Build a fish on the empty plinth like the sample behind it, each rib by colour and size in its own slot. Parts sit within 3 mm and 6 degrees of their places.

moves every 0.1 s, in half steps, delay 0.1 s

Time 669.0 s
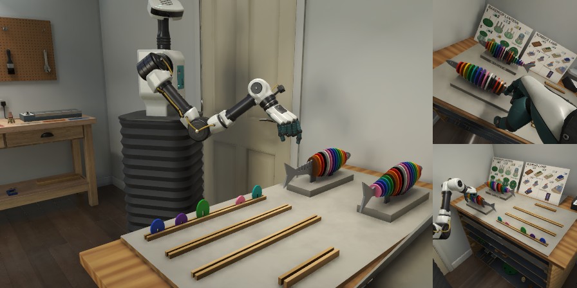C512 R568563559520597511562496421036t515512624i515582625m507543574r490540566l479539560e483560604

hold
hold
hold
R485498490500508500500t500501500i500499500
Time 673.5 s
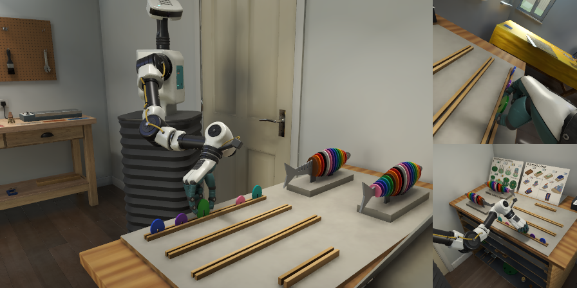C512 R490593477512597481422498437024t515519624i515574625m506543568r491540560l479540554e444553558

R518418514500492500500
R540414530500480500500m500500497r500501498l500501498
R570428548500466500500
R594446566500454500500
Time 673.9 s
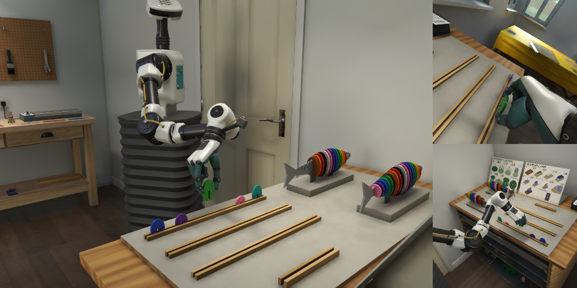C512 R498578482515597483432498427024t515519624i515574625m506543565r491541558l479540552e445552557

R607456572500448500500m500501498r499501499l500501499
R612458575500444500500
R614458576498444499500
R614456576498444499500m500501499r500501499l500501500
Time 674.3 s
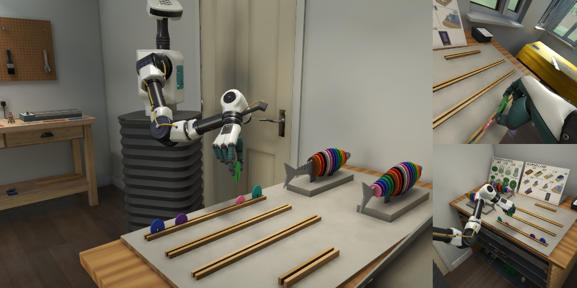C512 R521570497520597490464498407025t515519624i515574625m506544563r490541557l478541551e457556565

R614456576501444498500
R612458575501444498500
R614458576501442498500
R612458575498444499500
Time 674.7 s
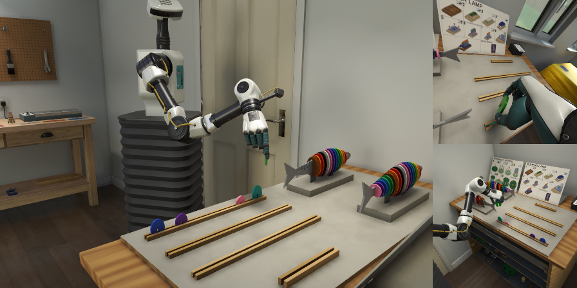C512 R545562513523597499504498400025t515519624i515574625m506545562r490542556l478542551e472555575

R612458575498444499500
R610462574501444498500
R605466571501448498500
R595488564499454497500
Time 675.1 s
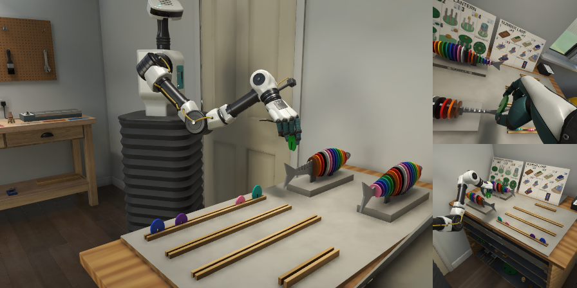C512 R568554528521597508542498409025t515519624i515574625m506545562r490542556l478542551e487548583

R581522556499458497500
R559554543500470500500
R534576525500482500500
R512576511501492498500
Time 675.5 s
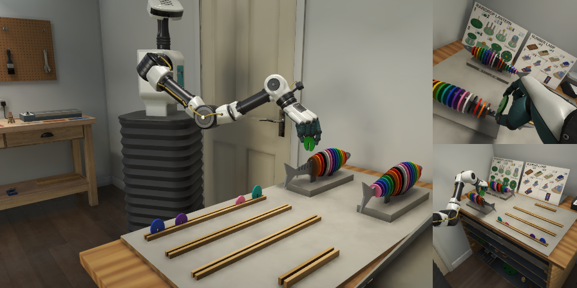C512 R582563537519597512561498421025t515519624i515574625m506545562r490542556l478542551e492546588

R502560505
R498532504
R496512503
hold
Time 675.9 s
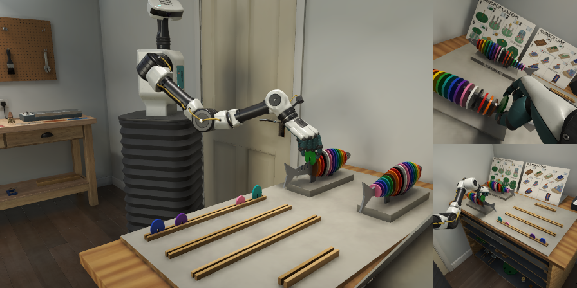C512 R582573538520597513562498422025t515519624i515574625m506545562r490542556l478542551e490549589

hold
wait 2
R499498502
R499502502
R498504504
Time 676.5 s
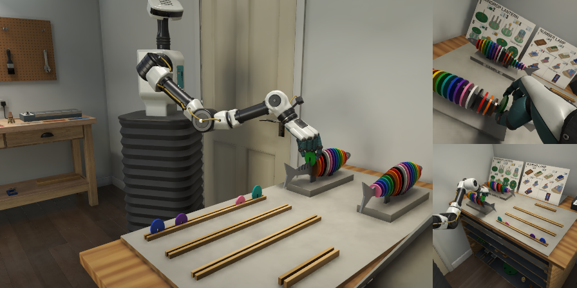C512 R582573537520597513562497422025t515519624i515574625m506545562r490542556l478542551e490549589

R498506504
R498506504
R498508504
R498508504
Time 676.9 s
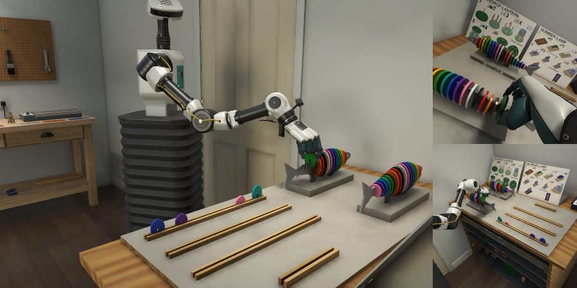C512 R582575537520597513562497422025t515519624i515574625m506545562r490542556l478542551e489549589

R499508502
R499506502
R499506502
R498506504
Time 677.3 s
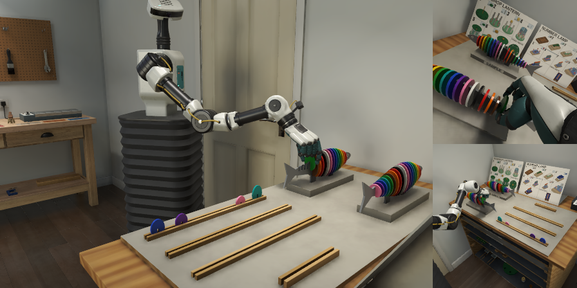C512 R582577537520597513562497422025t515519624i515574625m506545562r490542556l478542551e489550589

R498508504
R500506504
R500506504
R498506504
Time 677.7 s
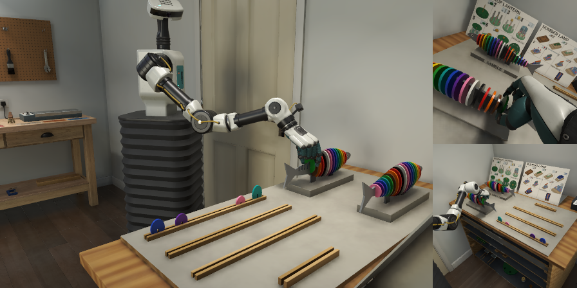C512 R582579537520597513562497422025t514519624i515574625m506545562r490542556l478542551e489550590

R498508504
R501506503497502501500
R500506504
R498502504500500500500
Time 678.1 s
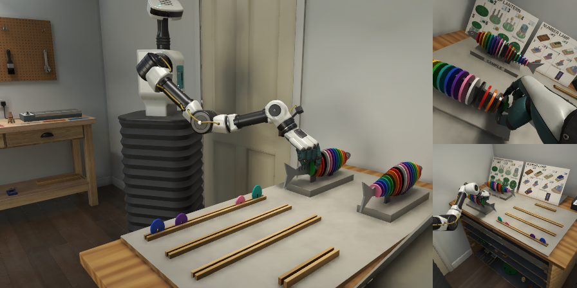C512 R582582537519597511561497421025t514519624i515574625m506545562r490542556l478542551e489551590

hold
R499496502
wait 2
Rt501506499i500494499
R498494504t501500500i500499500
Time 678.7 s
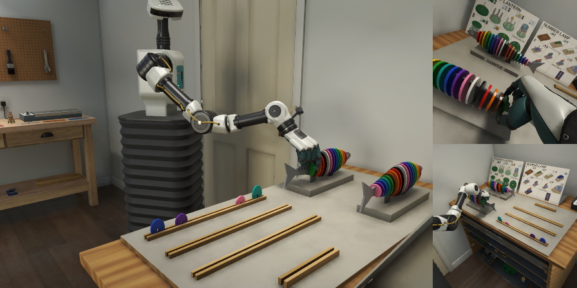C512 R582582537519597512562497421025t514519624i515574625m506545562r490542556l478542551e488551590

R498492504t500498500i500502500
R498490504t500496500i500504500
R499472502t500495500i500506500m500499503r500499502l500499501
R497450501500502500500t501496500m500499506r500497503l501498505
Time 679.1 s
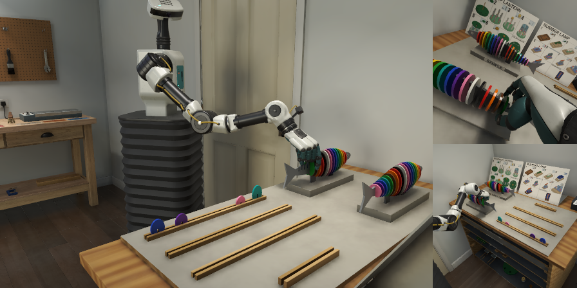C512 R582581538519597512562498421030t514516624i515577625m506545562r490542556l478542551e489550590

R488424496498510499500i500502500m500500507r500499506l500499503
R475412491500520500500m500500506r500499504l501498506
R456420481500538500500m500500505r500499503
R441446475500552500500t500502500i500499500m500499505r500500505l501499504
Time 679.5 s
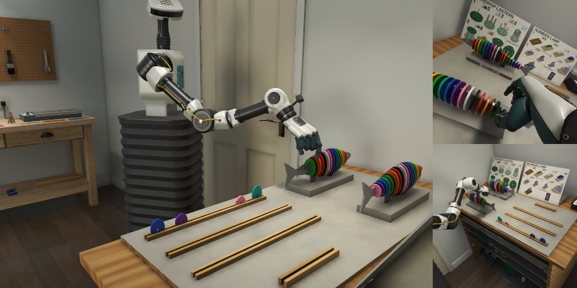C512 R579566536521597510553497416034t515513624i515580625m506544570r490540562l479540556e490549589

R432478471499560502500t501507500i501495500m500499502r500501503
R430498470499562502500t500501500i500499500m500500502r500501503
R429510467501564503500t500504500i500495500m499500500r500501500
R429516467500564500500t500498500i500501500m500500501r500500501
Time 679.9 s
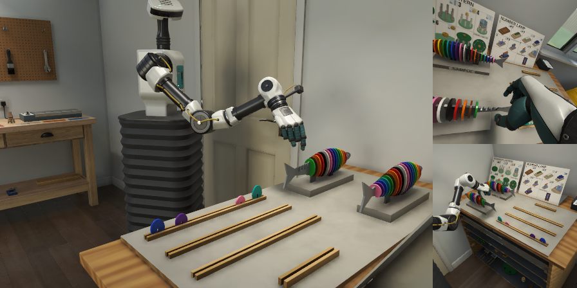C512 R566562529523597500514497401029t515517624i515578625m506544574r490540566l479539559e487552589

R431518468500562500500t500499500
R430520470499564502500
R430522470501564503500
R431530468501564503500
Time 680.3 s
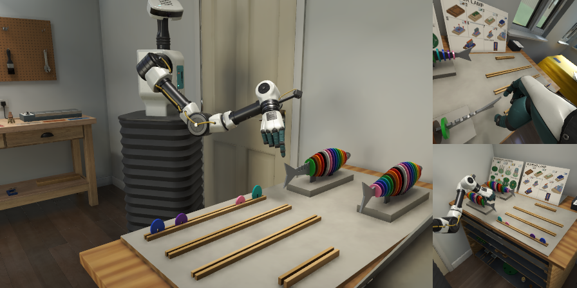C512 R551567522521597490469497405030t515516624i515578625m506543574r490540566l479539559e485553587

R431534468500562500500
R433538469500560500500
R443550475500552500500
R457560479499540502500
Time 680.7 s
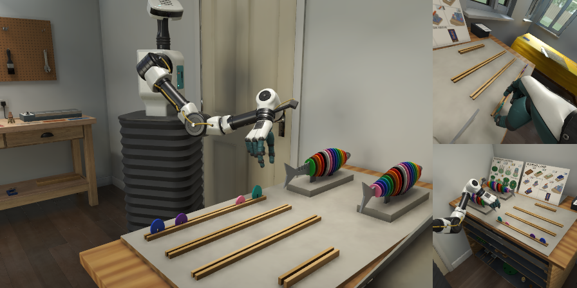C512 R537575514515597483432498427030t515516624i515578625m506543574r490540566l479539559e482552583

R473556490499524502500
R489542499
R498520504
hold
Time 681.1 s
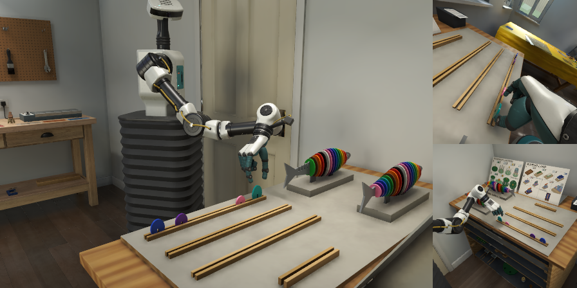C512 R533586512512597481422497438030t515516624i515578625m506543574r490540566l479539559e482553583

hold
R496514503
R496532503
R496540503
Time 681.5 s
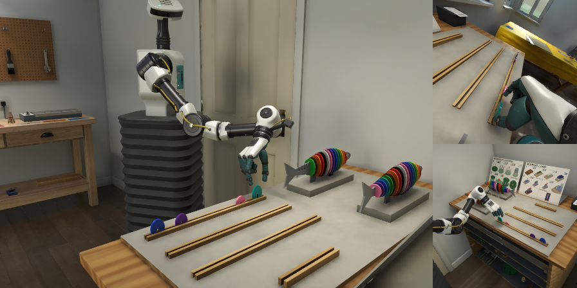C512 R533589512512597481422497438030t515516624i515578625m506543574r490540566l479539559e481554583

R498534504t500505500i500495500
R498526504
R498516504t500505500i500495500
R499506502t500504500i500495500
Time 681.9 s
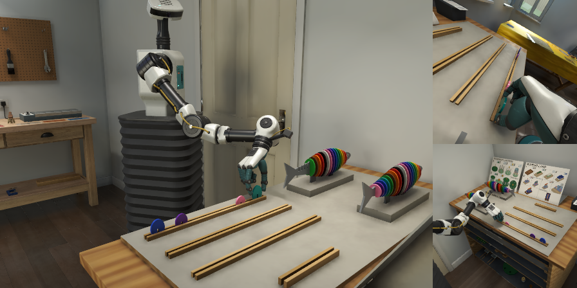C512 R533596512512597481422497438025t515519624i515574626m506543574r490540566l479539559e481554584

Rt500502500i500496500
Rt500506499i501492499m500500498r500500498l500500499
Rt500511498i501489498m500500497r500500497l500500497
Rm500500497
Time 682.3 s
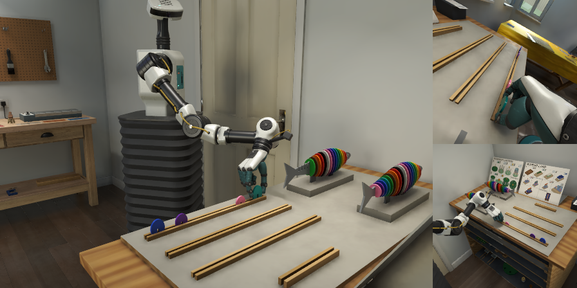C512 R533597512512597481422497438023t515520624i515573626m506544573r490540565l479539558e481554584

Rt501513497i501487497m500500497r500500497
Rm500500497r500500497l501501498
R498486504t501512498m500500497l501501498
R498470504m500500497r500500497l501501498
R504442505500494500500m500500497r500500497l500500498
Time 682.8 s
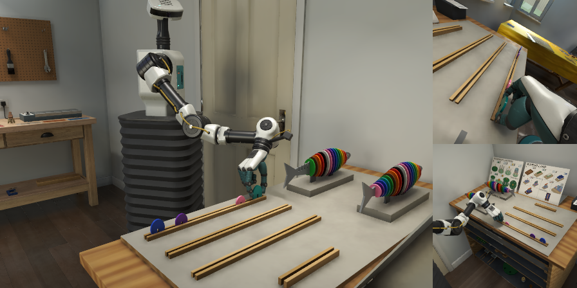C512 R533595512512597481422497438023t515520624i515572625m506544569r490540561l479540555e481554584

R516416508500482500500
R532396517500468500500t501513498m500500497r500501497l500500498
R545388526500454500500
R552398530500446500500
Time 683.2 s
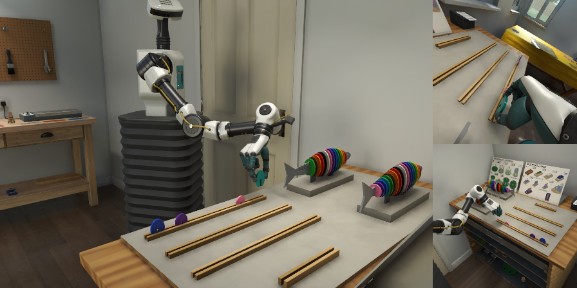C512 R537578514515597483433497426023t515520624i515572625m507544565r491541558l479540552e482553584

R554416531498444499500m500501498r499501499l500501499
R555438529498444499500
R557456530500444500500
R557464530500442500500r500502499l500501499
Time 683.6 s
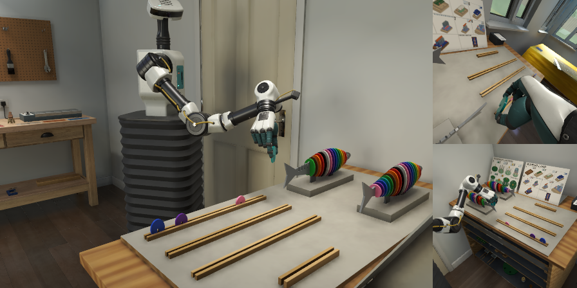C512 R549563520520597489467497406023t515520624i515572625m507545563r490542557l479541551e485552586

R558464531500440500500
R558466531498442499500
R558468531498442499500
R558480531500442500500
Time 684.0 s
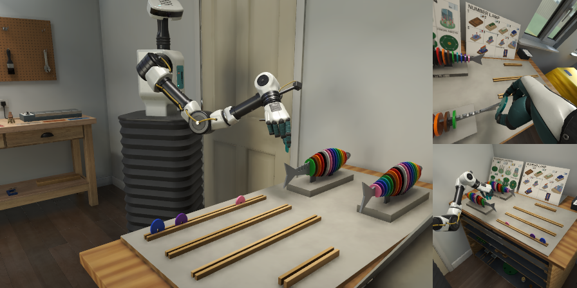C512 R562557526522597498508496400023t515520624i515572625m507545563r490543556l478542551e488550587

R557490530500442500500
R555512529500444500500
R553530528499446497500
R542552522499456497500
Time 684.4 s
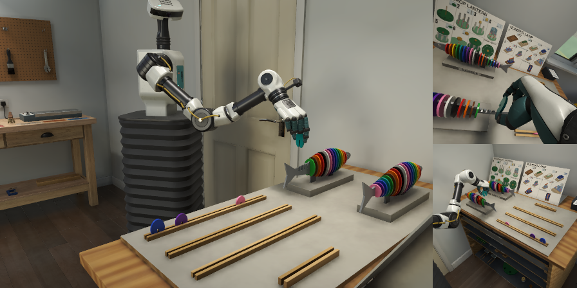C512 R574557532520598507547497412023t515520624i515572625m507545563r490543556l478542551e490547587

R526568516501472498500
R511570508500486500500
R503554504
R498530504
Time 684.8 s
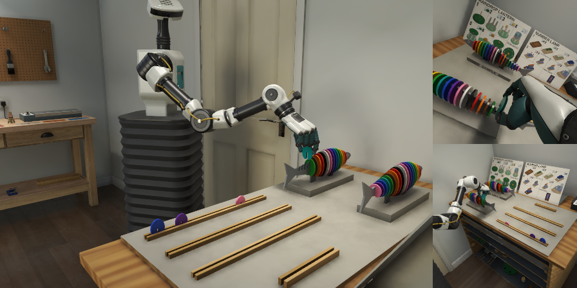C512 R579571535519598511563496422023t515520624i515572625m507545563r490543556l478542551e488550587

R498510504
hold
hold
R496496503
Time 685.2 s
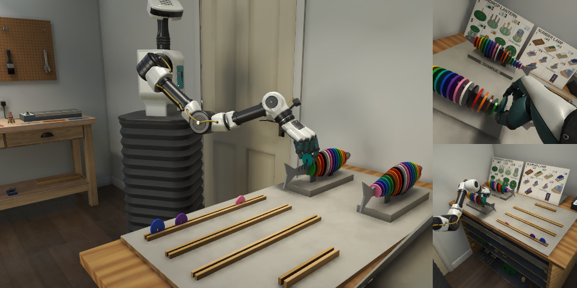C512 R579574535519598511562496422023t515520624i515572625m507545563r490543556l478542551e487551588

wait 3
R499498502
R499500502502498501500
R497504501
R497506501
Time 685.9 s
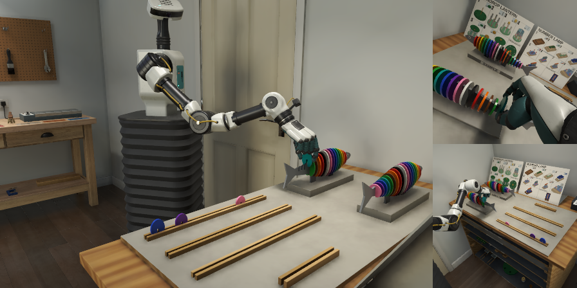C512 R579574535519598512563497422023t515520624i515572625m507545563r490543556l478542551e487550587

R499508502
R498506504
R498506504
R498508504
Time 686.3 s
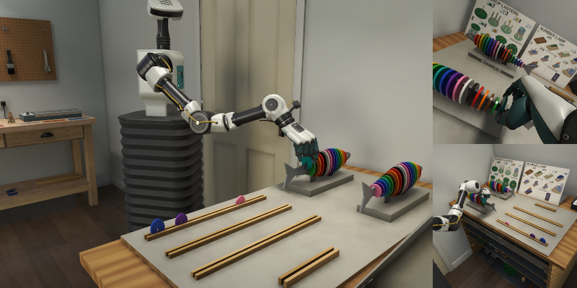C512 R579577535519598512563497422023t515520624i515572625m507545563r490543556l478542551e487551587

R499508502
R499508502
R499506502
R498506504
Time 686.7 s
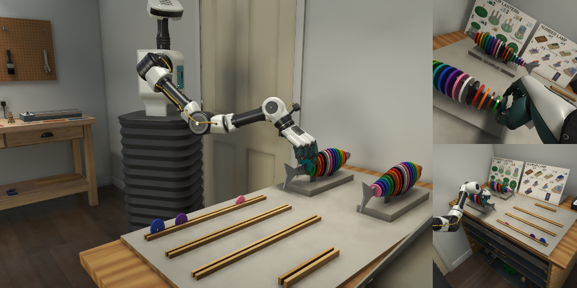C512 R579579535519598512563497422023t515520624i515572625m507545563r490543556l478542551e486551588

R498506504
R498506504
R501506503
R501506503
